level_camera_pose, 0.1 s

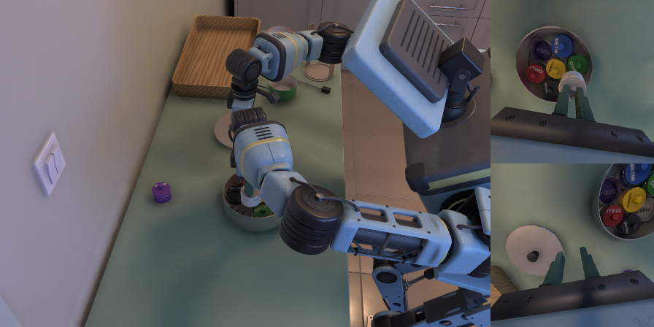R -7 918 1043, 0 100 -1, -17 -1 -99, 30. L 7 924 828, 1 100 0, -16 0 -99, 13. Base. Camera 1049, 0 71 70, 100 1 0
R498729511500600499483499401030 L502731457501600500484500401013 B500500500

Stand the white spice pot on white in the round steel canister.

L497732458500600500484500401009
